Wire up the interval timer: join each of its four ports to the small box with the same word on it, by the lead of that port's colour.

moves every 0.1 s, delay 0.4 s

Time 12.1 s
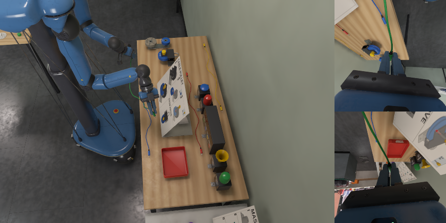C558 R485781421522578441593503538010e396758459 L447794543534585541413512547010e373757576

B510473495
B513465493
B516458492
B517452492
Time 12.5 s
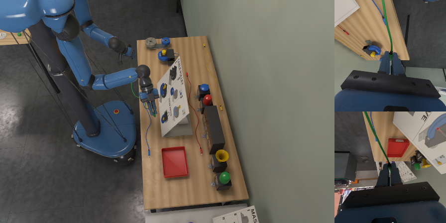C558 R486780419522577440593503537010e398758454 L449794540534585540413513547010e375757571

B519448491
B521444490
B522440489
B523437488
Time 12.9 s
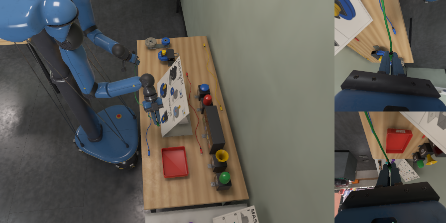C558 R493780400520578440594503535010e406758436 L458794523535585540414512549010e386757554

B524435488
B524434488
B523435488
B523437489
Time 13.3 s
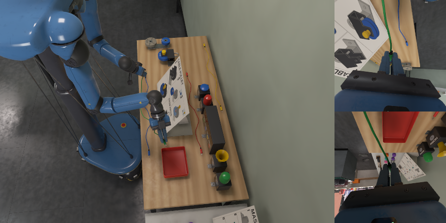C558 R502780372518578440595503532010e416758411 L471795496536585539416512552010e400757529

B522439489
B521442490
B520447491
B518452491
